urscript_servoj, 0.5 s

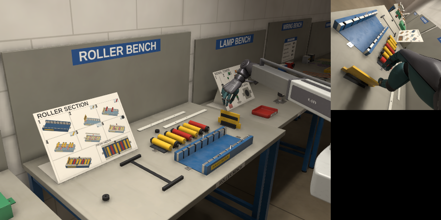R joints 30 91 295 39 -97 -120, 760 -276 148, 24 0 -97, 3 100 0, 32, tips 15 24 122, 24 71 123, 6 71 123, -9 32 78, -18 32 70. Torso joints 694. Base. Camera -115 1110 704, 66 -66 -35, -70 -71 1
servoj([0.5211, 1.5863, 0.295, 0.6813, -1.6949, -2.0925])
rq_move(166)
set_thumb([0.015, 0.024, 0.122])
set_index([0.024, 0.071, 0.123])
set_middle([0.006, 0.071, 0.123])
set_ring([-0.009, 0.032, 0.078])
set_little([-0.018, 0.032, 0.070])
set_torso([0.694])
set_base([0.000, 0.000, 0.0000])

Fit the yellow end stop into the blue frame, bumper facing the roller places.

servoj([0.5316, 1.5828, 0.306, 0.6483, -1.7771, -2.1310])
set_ring([-0.009, 0.031, 0.077])
set_little([-0.017, 0.032, 0.071])
